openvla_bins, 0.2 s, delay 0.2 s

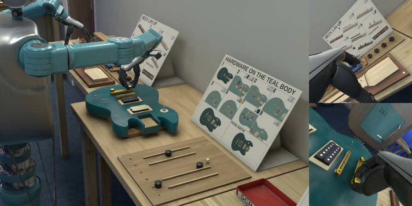R -105 -77 1781, 0 91 41, -96 12 -27, 13, tips 16 33 125, 24 61 126, 7 61 126. L -373 -288 1986, -1 91 41, -85 21 -49, 96, tips 15 12 123, 21 -106 124, 4 -106 125. Base. Camera 1612, 1 -91 -41

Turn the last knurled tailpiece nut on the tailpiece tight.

129 129 128 127 190 156 0 129 135 126 127 125 126 128 125 126 128 128 128 128 128 128 255 128 128 128 128 128 128 128 128 128 128 128 128
